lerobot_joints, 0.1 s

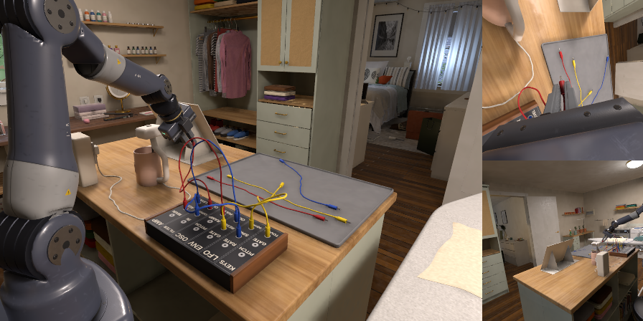R joints -25 19 92 -12 35 119, 544 197 198, 57 13 -81, 82 4 58, 11. Torso joints 459. Base. Camera -20 -544 470, 69 64 -34, 68 -74 -1
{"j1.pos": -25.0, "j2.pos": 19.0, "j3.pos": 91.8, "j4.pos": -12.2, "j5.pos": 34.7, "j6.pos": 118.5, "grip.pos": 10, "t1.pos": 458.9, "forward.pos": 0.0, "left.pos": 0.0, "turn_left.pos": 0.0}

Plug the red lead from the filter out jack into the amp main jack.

{"j1.pos": -30.5, "j2.pos": 10.6, "j3.pos": 97.2, "j4.pos": -19.1, "j5.pos": 41.7, "j6.pos": 112.9, "grip.pos": 0, "t1.pos": 458.9, "forward.pos": 0.0, "left.pos": -0.1, "turn_left.pos": 0.0}
